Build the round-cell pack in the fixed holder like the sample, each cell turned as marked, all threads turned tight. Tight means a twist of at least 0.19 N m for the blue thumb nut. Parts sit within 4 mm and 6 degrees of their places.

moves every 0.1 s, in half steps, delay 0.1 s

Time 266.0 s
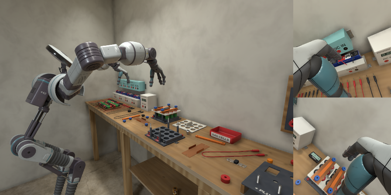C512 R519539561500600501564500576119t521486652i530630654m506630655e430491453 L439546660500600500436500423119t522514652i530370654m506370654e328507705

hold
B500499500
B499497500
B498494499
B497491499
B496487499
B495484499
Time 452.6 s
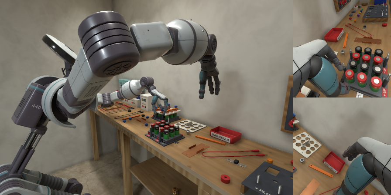C512 R576539445500600501570499572119t521486652i530630654m506630655e479491344 L522583524490594468404499527023t522472653i522412655m509445593e409576595

L528482603e495472514
L521486579
L513492552
L508498524
L502498506
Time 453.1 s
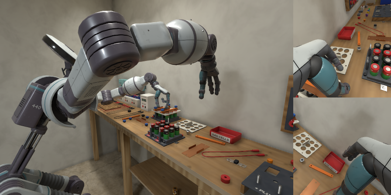C512 R576539445500600501570500572119t521486652i530630654m506630655e479491344 L528580544490594468404499527023t522472653i522412655m509445593e409572597

hold
L500500500
hold
B500497498
B499491495
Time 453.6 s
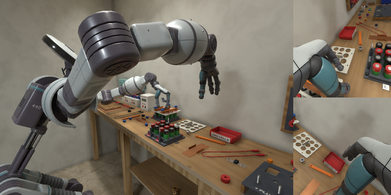C512 R576539445500600501570500572119t521486652i530630654m506630655e479491344 L528579545490594468404499527023t522472653i522412655m509445593e409571597

B497484492
B496477489
B495472486
B495469484
B495467483
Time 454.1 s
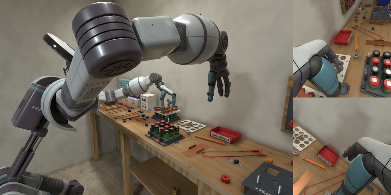C512 R583539425500600501573500568119t521486652i530630654m506630655e482491329 L540579527488594469405499531023t522472653i522412655m509445593e423571584

B495466483
B494466483
B494467484
B495470485
B496475487
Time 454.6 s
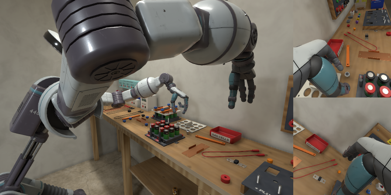C512 R591539399500600501577499564119t521486652i530630654m506630655e484491310 L554579503486594470407498537023t522472653i522412655m509445593e438571569

B497481490
B498487494
B499493497
hold
hold
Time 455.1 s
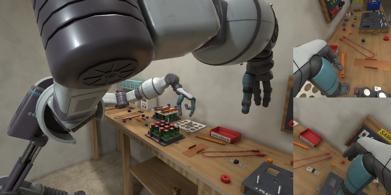C512 R594539386500600501578499562119t521486652i530630654m506630655e485491299 L560579491486594470408498539023t522472653i522412655m509445593e448571558

hold
hold
hold
hold
hold
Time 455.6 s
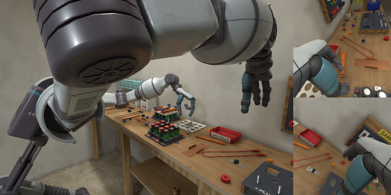C512 R594539386500600501578500562119t521486652i530630654m506630655e485491299 L560579492486594470408499539023t522472653i522412655m509445593e448571558

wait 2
Lt500505501i500493501m499500505
Lt499518502i502480502m498495527
Lt500529501i501468500m497468552
Lt501532499i506468498m498438554
Lt501526497i505482498m499431533
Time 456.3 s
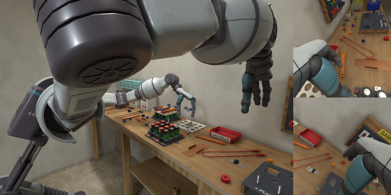C512 R594539386500600501578500562119t521486652i530630654m506630655e485491299 L560579492486594470408499539052t521488655i524392657m507440622e448571558

Li505490498m499461510
Lm500479499
Lm500492499
hold
hold
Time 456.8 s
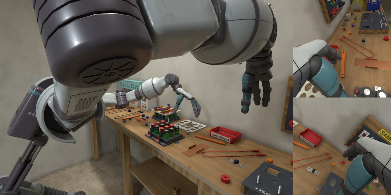C512 R594539386500600501578500562119t521486652i530630654m506630655e485491299 L560579492486594470408499539119t522513652i529372654m506371654e448571558

L502504506502504499500t500494502i500502501m500501500
L507508512503506498500t500490502i500505501m500505500
L511514522506512495500t500487501i500508501m500508500
L514518532510516493500t500488500i500509500m500510500
L517520537508518491500t499490499i501510499m500511500
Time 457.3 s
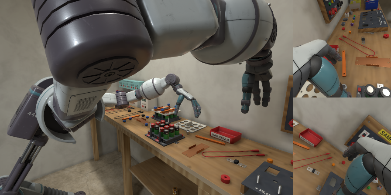C512 R594539386500600501578500562119t521486652i530630654m506630655e485491299 L561582495486596474411499546104t522502654i529379655m506376654e448571558

L518522539510520490500t499491500i501510500m500511500
L517524540511520492500t500490500i500510500m500511500
L517522540511520492500t500489500i500510500m500511500
L516522538511520492500t500489500i500511500m500511500
L517522537513520491500t500490500i500511500m500511500
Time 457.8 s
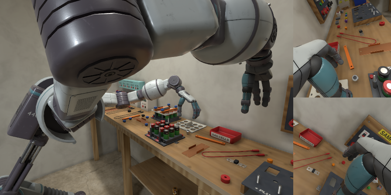C512 R594539386500600501578500562119t521486652i530630654m506630655e485491299 L566588507490598486421501561072t521487653i530395655m506393654e450571556

L518524539513520491500t500491500i500511500m500511500
L517524540510520490500t500492500i500511500m500511500
L517524540510520490500t500492500i500511500m500511500
L517524540510518493500t500491500i500511500m500511500e506488495
L517522540508514494500t500491500i500506500m500505500
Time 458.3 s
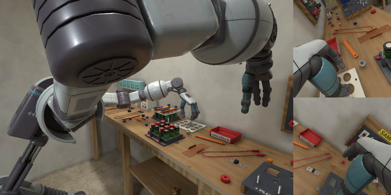C512 R594539386500600501578500562119t521486652i530630654m506630655e485491299 L571594518497600497434501575041t521473653i530412655m506411655e452569554

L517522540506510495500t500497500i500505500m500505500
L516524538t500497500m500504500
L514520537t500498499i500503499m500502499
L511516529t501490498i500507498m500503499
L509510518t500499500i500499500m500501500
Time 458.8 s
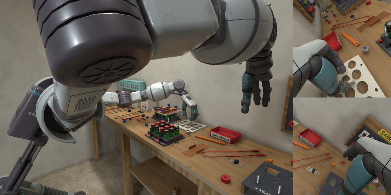C512 R594539386500600501578500562119t521486652i530630654m506630655e485491299 L575600527500600500439500579028t521467653i530419655m506418654e454568552

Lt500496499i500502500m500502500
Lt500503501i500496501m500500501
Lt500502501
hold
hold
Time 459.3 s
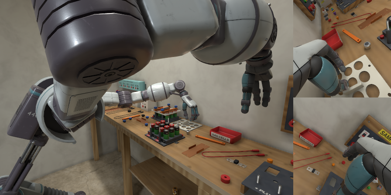C512 R594539386500600501578500562119t521486652i530630654m506630655e485491299 L576601530500600500439499579024t522464653i530420654m506419655e455568551

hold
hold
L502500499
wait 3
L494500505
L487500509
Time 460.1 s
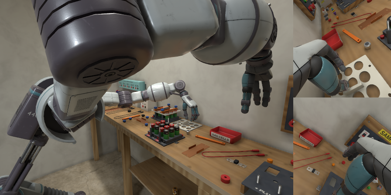C512 R594539386500600501578500562119t521486652i530630654m506630655e485491299 L576601529500600501439499579026t521465653i530419655m506419655e455568551

L479500518
L474500522
L477500519500502500500
L484500512
L492500506500500500500
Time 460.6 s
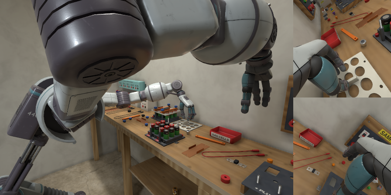C512 R594539386500600501578500562119t521486652i530630654m506630655e485491299 L571601534500600501439499579026t521465653i530419655m506419655e450570556

hold
hold
hold
L500504500
L500510500
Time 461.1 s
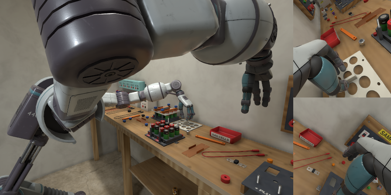C512 R594539386500600501578500562119t521486652i530630654m506630655e485491299 L570601534500600501439499579026t521465653i530419655m506419655e449571557

L500520500
L502528499
L502532499
L500528500e498506501
L498520501
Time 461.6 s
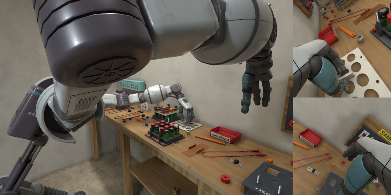C512 R594539386500600501578500562119t521486652i530630654m506630655e485491299 L570608534500600501439499579026t521465653i530419655m506419655e449574556

L500510500t500497500i500502500m500502500
L500506500t500494500i500505500m500506500
L500502500
L500502500t500495500i500505500m500506500
Lt500495500i500505500m500506500
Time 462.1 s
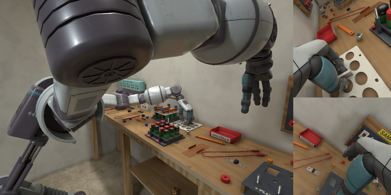C512 R594539386500600501578500562119t521486652i530630654m506630655e485491299 L570610534500600501439499579015t522460653i530423655m506424655e449574556

Lt500495500i500505500m500506500
Lt500495500i500505500m500506500
Lt500497500i500505500m500506500
Lt500500499i500505500m500501499
Lt500497499i500501500m500503499
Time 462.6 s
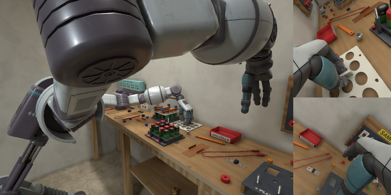C512 R594539386500600501578500562119t521486652i530630654m506630655e485491299 L570610534500600501439499579005t522456654i530430655m506431656e449574556

Lt500492498i500502499m500503498
L500498500t501487496i500505497m500505498
L500488500t501485496i500507497
L499472498m500505498
L492442493
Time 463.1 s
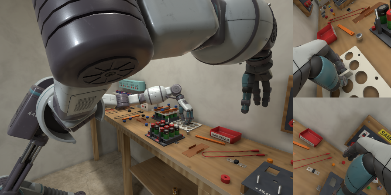C512 R594539386500600501578500562119t521486652i530630654m506630655e485491299 L570608534500600501439499579003t522454653i530430654m506431655e449574556

L485418483i499508497
L470404470500502500500m501506497
L458406456e483470525
L442422441e475480531
L431440429498502501500e470496530
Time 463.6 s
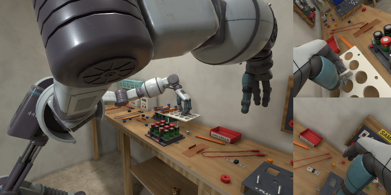C512 R594539386500600501578500562119t521486652i530630654m506630655e485491299 L563586526500600501440499580003t522454654i530430654m506431655e447567561

L422460421e467510526
L419476416498502501500e468516524
L416490413e470520520
L416500413500502503500e472522516
L419508416498504501500e475524511
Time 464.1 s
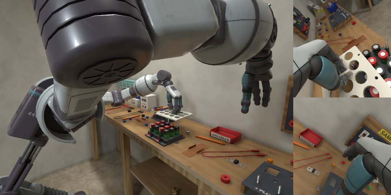C512 R594539386500600501578500562119t521486652i530630654m506630655e485491299 L539578502500600502441499581003t522454654i529430654m506431655e436570569

L426514423e479524508
L445514441
L463510460
L483506480
L495502494
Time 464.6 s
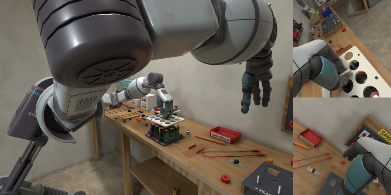C512 R594539386500600501578500562119t521486652i530630654m506630655e485491299 L526581488501600501442499581003t522454654i529430654m506431655e432575570

hold
hold
L498502501500502500500
L498504501500504500500
L498508501498506501500
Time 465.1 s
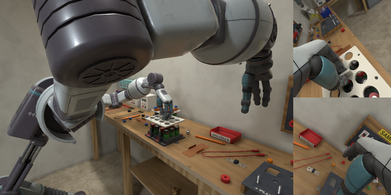C512 R594539386500600501578500562119t521486652i530630654m506630655e485491299 L526582489500600501443499582003t522454654i529430654m506431655e432575570

L498510501497508500500
L498510501
L498506501499504498500
hold
hold
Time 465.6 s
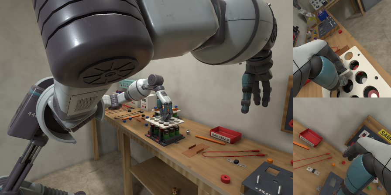C512 R594539386500600501578500562119t521486652i530630654m506630655e485491299 L526584489501600499447501585003t522454654i529430654m506431655e432577570

hold
L500500500
hold
L500502500
L500506500
L500510500
L500514500
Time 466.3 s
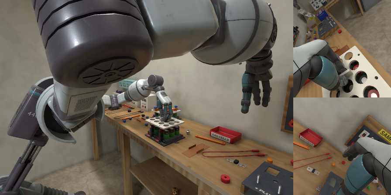C512 R594539386500600501578500562119t521486652i530630654m506630655e485491299 L526585489501600499447501585003t522454654i529430654m506431655e431578570

L500520500
L499524498
L499524498
L500522500
L500516500
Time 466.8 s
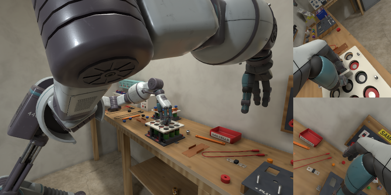C512 R594539386500600501578500562119t521486652i530630654m506630655e485491299 L526591489501600499447501585003t522454654i529430654m506431655e430581570

L498512501
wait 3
Lt500491497i500506498m500504499
Lt500497499i500502499m500501499
Lt500501500i500499500m500499500
hold
Lt500501500i500499500m500499500
Li500499500m500499500
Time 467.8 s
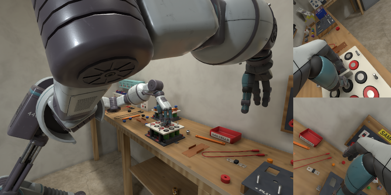C512 R594539386500600501578500562119t521486652i530630654m506630655e485491299 L525593489501600499447501585006t522456654i530428655m506430655e429582569

Lt500503500i500497500m500497500
Lt500507500i500494500m500493500
Lt500509500i500491500m500490500
Lm500492499
Li500496500
Li500499500
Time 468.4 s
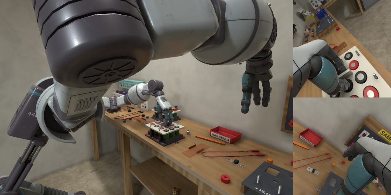C512 R594539386500600501578500562119t521486652i530630654m506630655e485491299 L525593489501600499447501585025t521465654i530419655m506419654e429582569

hold
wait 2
L502496499
L502488499
L500480500
L500474500
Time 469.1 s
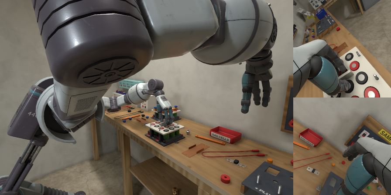C512 R594539386500600501578500562119t521486652i530630654m506630655e485491299 L526591489501600499447501585026t522465654i530419655m506419654e430582569

L500478500
L500484500
hold
hold
L500500500
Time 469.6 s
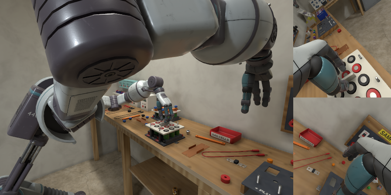C512 R594539386500600501578500562119t521486652i530630654m506630655e485491299 L526587489501600499447501585026t522465654i530419655m506419654e431579570

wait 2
Lt500505501i500493502m500504497
Lt499519502i497477503m501519483
Lt500535501i494462500m502528460
Lt500539498i493463497m502522452
Lt501531496i495474495m502508462
Lm501501481
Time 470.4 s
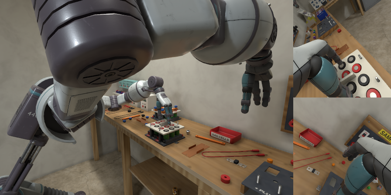C512 R594539386500600501578500562119t521486652i530630654m506630655e485491299 L526587489501600499447501585070t521503655i523377655m508447608e431579570

Lt500507498
Lm500499495
Le498490504
Le493464518
Le489442525
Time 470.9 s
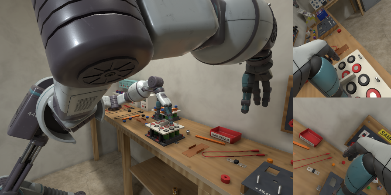C512 R594539386500600501578500562119t521486652i530630654m506630655e485491299 L526587489501600499447501585085t521514652i522370653m509446594e431579570

L500500500502498499500e486434528
L500498500e486432525
Le488428524
Le490426520
Le489432515
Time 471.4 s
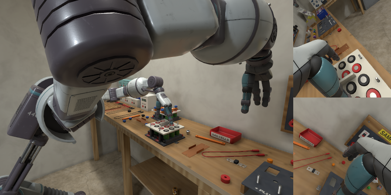C512 R594539386500600501578500562119t521486652i530630654m506630655e485491299 L526587489501600500446500584085t521514652i522370653m509446593e428561577

L501500502e490432510
Le493430508
Le492430506
Le492434503
Le494432499
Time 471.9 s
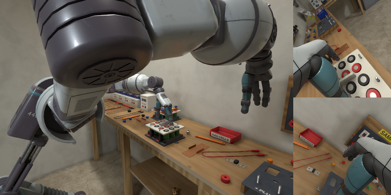C512 R594539386500600501578500562119t521486652i530630654m506630655e485491299 L526587489501600500447500585085t521514652i522370653m509446593e425542579

Le493430498
Re500500500 Le495432494
hold
Le500486500
L500500503
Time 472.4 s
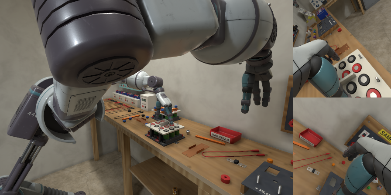C512 R594539386500600501578500562119t521486652i530630654m506630655e485491299 L526587488502600500447501585085t521514652i522370653m509446593e424526579

hold
hold
L502500499t500497501i500501500
L505500494t500491501i499504501
L512500486500498500500t500488502i499507502
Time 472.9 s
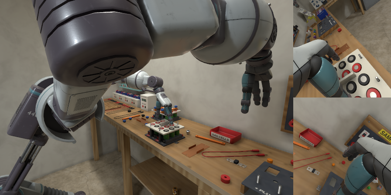C512 R594539386500600501578500562119t521486652i530630654m506630655e485491299 L526587489502600500447501584085t521513652i522371653m509446593e424525579

L522500476t500488501i500509502
L532500469500496500500t500489500i500510501e535492477
L537502463500496500500t500490500i500510500e540490473
L538502460499496498500t500491499i500510499e542494472
L538504460499494498500t500492498i500510499e539496472
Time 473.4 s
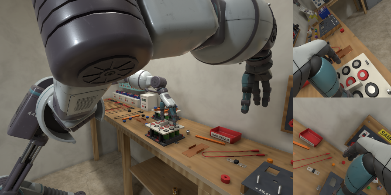C512 R594539386500600501578500562119t521486652i530630654m506630655e485491299 L532587482501600500444501583060t522495654i521385655m509446593e431524574

L539506462499494498500t500491493i500510496e540496470
Re500504500 L539508459499496498500t500493500i501510491e541498468
L545508450498496497500t498495501i502510486e541502468
L549514442496496498500t496493503i503509485e544510465
L552516439495498496500t496489503i502509490e543506464
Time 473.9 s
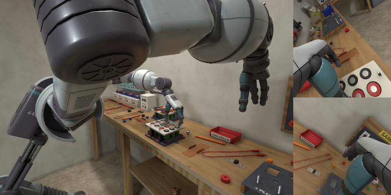C512 R593538388500600500578500562119t521486652i530630654m506630655e486491299 L541588475500600500440500580070t525515650i523403645m509446593e441522566

L549520445496498495500t497491502i501509495e541510465
L538520460498496497500i501510499e532512472
L529520469498494497500t500502500i501510500e532510472
L530526470498494497500t500498500i500504500e529512472
L532530469499496498500t500492501i500500499m500500498e527514473
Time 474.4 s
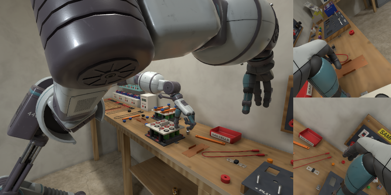C512 R594539386500600501578500562119t521486652i530630654m506630655e485491299 L553593461502600498437502578054t521506653i526418635m509446593e453524556

Re502506499 L532536469499496498500t500486501i500501498m500501496e527514473
L526544471499496498500t501484502i501504498
L522542479500494497500m500500496
L512548486499494498500t500506499i500500501m500499503
L508542491t500506499i500502502
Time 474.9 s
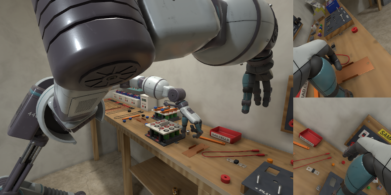C512 R594539386500600501578500562119t521486652i530630654m506630655e485492299 L560603454502600498434503575036t522491655i527422633m509446589e460529548

L506536495499498498500t500502499
L503524498t500496500e504500495
L502512499t500495500e502494496
Le498500501
L497502500500498500500t500497500
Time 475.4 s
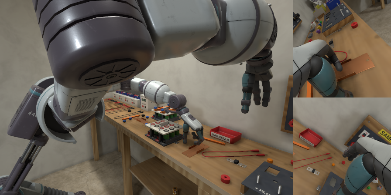C512 R594539386500600501578500562119t521486652i530630654m506630655e485491299 L562611452503600497432504573037t522492654i527424635m509446593e461532547

Lt500499500
Lt500499500
Lt500499499
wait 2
L502500496t500498499
L506500491t500495493
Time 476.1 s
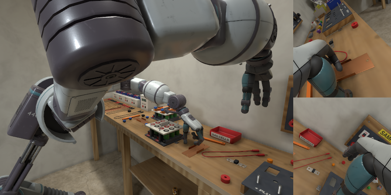C512 R594539386500600501578500562119t521486652i530630654m506630655e485492299 L561611452503600497432504573033t522489653i527424635m509445593e461532547

L508502487t502490485
L509506486499502498500t502489482
L509514489t501489487
L505518494t500490494
L502514499t500491498
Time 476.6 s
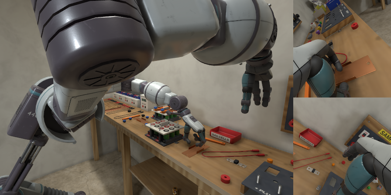C512 R594539386500600501578500562119t521486652i530630654m506630655e485491299 L563612449503600496432505573020t524475635i527424635m509445593e463534544

L500510500t500500499i500502500
Lt500499500i500505500
L499504498t500496500
Lt500495500i500505500
Lt500495500i500505500
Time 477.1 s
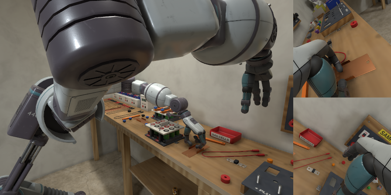C512 R594539386500600501578500562119t521486652i530630654m506630655e485492299 L564615449504600496432505573009t524467634i527428635m509445593e464536544

Lt500500499i500505500
Lt500499500i500502500
Lt500496499i500502499m500500499
Lt501494499i501503498m500500496
Lt501496499
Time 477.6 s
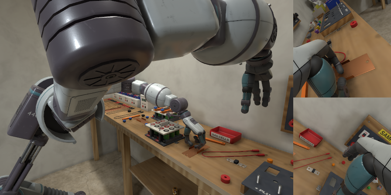C512 R594539386500600501578500562119t521486652i530630654m506630655e485492299 L564615449504600496432505573004t524464633i527433636m509445593e464536544

Lt500496499i500503499m500500496
Lt500496499i500503499m500500496
Lt500496499i500503499m500500496
Lt500496499i500504499m500500497
Lt501495499i501504499m500500497
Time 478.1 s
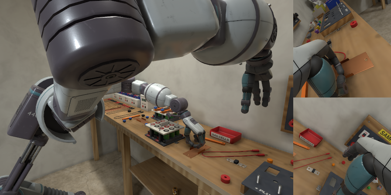C512 R594539386500600501578500562119t521486652i530630654m506630655e485492299 L564615449504600496432505573000t524457632i528438633m509445586e464536544

Lt501494499i501504499
Li501504498m500500498
Lt500498499i500502499m500500501
Lt500501499i500500499
Li500499500
